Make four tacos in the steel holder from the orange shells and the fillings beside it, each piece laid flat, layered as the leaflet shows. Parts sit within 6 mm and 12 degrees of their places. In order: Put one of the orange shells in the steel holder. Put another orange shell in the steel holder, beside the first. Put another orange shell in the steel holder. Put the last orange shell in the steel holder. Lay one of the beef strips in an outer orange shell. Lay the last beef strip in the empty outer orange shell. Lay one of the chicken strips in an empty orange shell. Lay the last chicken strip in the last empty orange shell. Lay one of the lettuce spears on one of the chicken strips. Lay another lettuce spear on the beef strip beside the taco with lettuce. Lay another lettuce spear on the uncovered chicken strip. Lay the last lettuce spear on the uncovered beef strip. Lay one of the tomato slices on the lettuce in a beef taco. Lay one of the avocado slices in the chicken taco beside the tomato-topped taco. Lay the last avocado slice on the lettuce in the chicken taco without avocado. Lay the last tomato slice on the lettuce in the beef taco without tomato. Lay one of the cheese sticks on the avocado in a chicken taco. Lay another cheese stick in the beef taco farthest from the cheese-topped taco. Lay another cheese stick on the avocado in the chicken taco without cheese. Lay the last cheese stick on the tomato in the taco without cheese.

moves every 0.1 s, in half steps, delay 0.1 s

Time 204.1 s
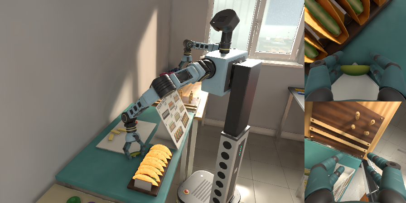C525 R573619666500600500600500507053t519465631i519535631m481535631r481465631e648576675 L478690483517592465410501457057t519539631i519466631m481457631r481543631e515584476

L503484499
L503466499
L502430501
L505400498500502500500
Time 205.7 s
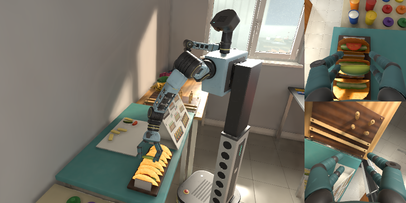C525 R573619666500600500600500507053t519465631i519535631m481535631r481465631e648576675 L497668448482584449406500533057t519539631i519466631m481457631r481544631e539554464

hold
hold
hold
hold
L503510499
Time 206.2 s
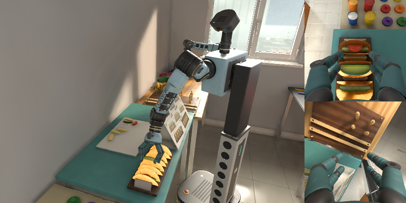C525 R573619666500600500600500507053t519465631i519535631m481535631r481465631e648576675 L498668448482584449406500534057t519539631i519466631m481457631r481544631e540553464

L503524499
L501544498
L501558498
L500556500
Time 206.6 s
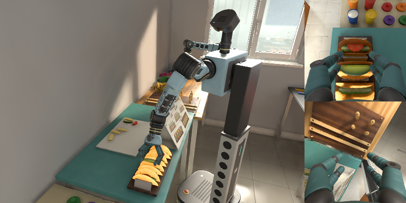C525 R573619666500600500600500507053t519465631i519535631m481535631r481465631e648576675 L497673447482584449406500534057t519539631i519466631m481457631r481544631e536557463

L503546499
L503528499
hold
hold
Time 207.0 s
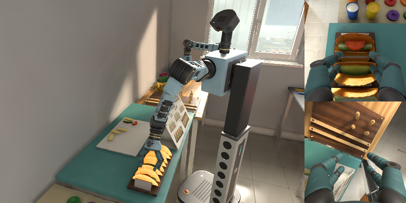C525 R573619666500600500600500507053t519465631i519535631m481535631r481465631e648576675 L497679447482584449406500534057t519539631i519466631m481457631r481544631e533562464

hold
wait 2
Lt500503500i500496500m500502500r500498500
Lt500507500i500489500m500497500r500503500
Lt500510500i500485500m500494500r500506500
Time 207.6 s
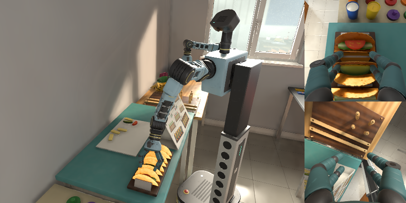C525 R573619666500600500600500507053t519465631i519535631m481535631r481465631e648576675 L497680447482584449406500534064t519542631i519462631m481456631r481544631e533562464

Lt500508500m500493500r500506500
Lm500495500
hold
hold
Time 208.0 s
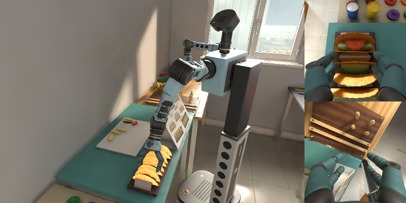C525 R573619666500600500600500507053t519465631i519535631m481535631r481465631e648576675 L497680447482584449406500534083t519550631i519451631m481450631r481550631e533562464

L502496501i500499500
L502482501
L502464501
L501426503
L494398512500502500500
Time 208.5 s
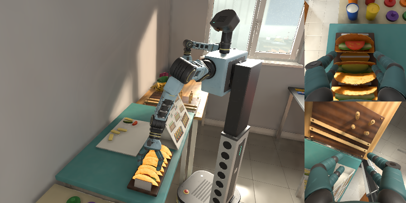C525 R573619666500600500600500507053t519465631i519535631m481535631r481465631e648576675 L497675448482584449406500534083t519550631i519450631m481450631r481550631e535559464

L474400547500508500500
L448422588500516500500
L426454624500522500500e480510503
L412476642501526498500e457540505
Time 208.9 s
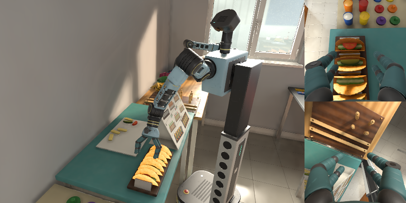C525 R573619667500600500600500507053t519465631i519535631m481535631r481465631e648576675 L491662458478584450408500540083t519550631i519450631m481450631r481550631e539552464

L409490649501528498500
L408494650503528499500
L409494651502528501500
L409494651502526501500
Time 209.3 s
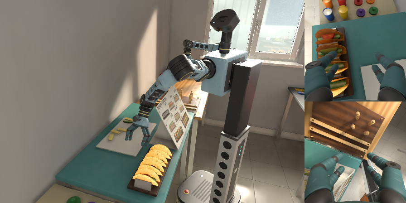C525 R573619666500600500600500507053t519465631i519535631m481535631r481465631e648576675 L476661481473585454415501553083t519550631i519450631m481450631r481550631e529561466

L410494654502528501500
L410496654502532501500
L417498655504542500500
L424500654504554500500
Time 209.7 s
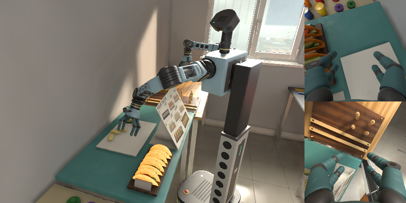C525 R573619667500600500600500507053t519465631i519535631m481535631r481465631e648576675 L461660505466585460425501566083t519550631i519450631m481450631r481550631e518575473

L441502643504570500500
L458504627503580499500
L475506606504588497500
L487510592504590497500
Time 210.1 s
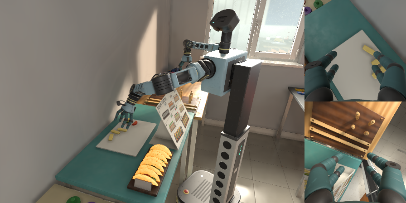C525 R573619667500600500600500507053t519465631i519535631m481535631r481465631e649576675 L453661526456586477455501590083t519550631i519450631m481450631r481550631e513583478

L495510585504592497500
L497512581504592497500
L499510580502592496500
L500510579502592496500
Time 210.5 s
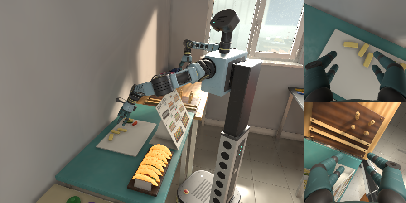C525 R573619666500600500600500507053t519465631i519535631m481535631r481465631e649576675 L451663540452588500502501600083t519550631i519450631m481450631r481550631e513584479

L503510578500592496500
L503510578500592496500
L505512579500592496500
L505510579499592497500
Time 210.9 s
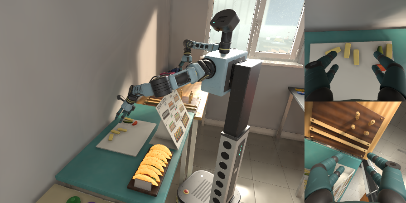C525 R573619666500600500600500507053t519465631i519535631m481535631r481465631e649576675 L452665553461590521549501587083t519550631i519450631m481450631r481550631e511586481

L505510579499590497500e477526540
L505510579499590497500
L506510577499590497500
L507510578498592499500
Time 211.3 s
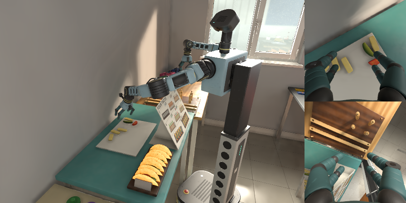C525 R573619666500600500600500507053t519465631i519535631m481535631r481465631e649576675 L452667565477591535584500554083t519550631i519450631m481450631r481550631e508591488

L508510576498592499500
L509510574496590500500
L511508571496586500500
L511508566497580501500
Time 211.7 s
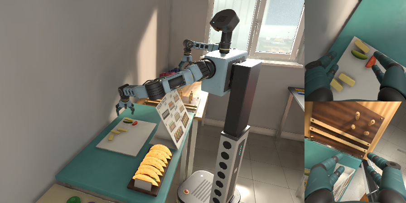C525 R573619666500600500600500507053t519465631i519535631m481535631r481465631e649576675 L454669577497592540600500509083t519550631i519450631m481450631r481550631e504597499

L509504552497564501500
L508504538499546502500
L505500521499526502500
L504500509
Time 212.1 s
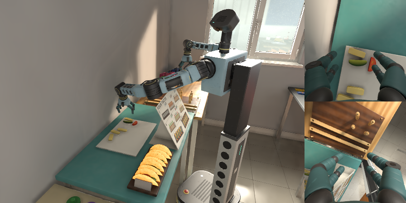C525 R573619667500600500600500507053t519465631i519535631m481535631r481465631e649576675 L455670584508592539598500479083t519550631i519450631m481450631r481550631e502600509

hold
hold
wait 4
L501498498
hold
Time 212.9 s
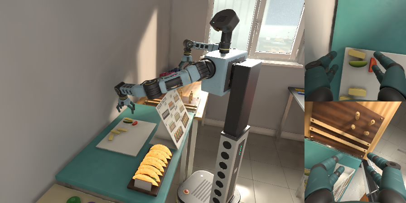C525 R573619667500600500600500507053t519465631i519535631m481535631r481465631e649576675 L455670584509592538598500478083t519550631i519450631m481450631r481550631e502600510

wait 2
L504510497
L506522496500498500500
L507546495500496500500
L507562495500494500500
